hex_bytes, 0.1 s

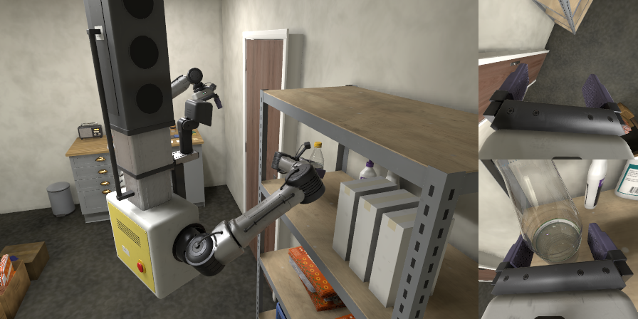R 333 538 1226, 93 31 22, 23 0 -97, 94. L -141 322 1445, 40 91 -10, -80 29 -53, 94. Base. Camera 631, 0 37 93, 100 1 0

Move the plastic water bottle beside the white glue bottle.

80080080080080080010B800800800800800800000800800800
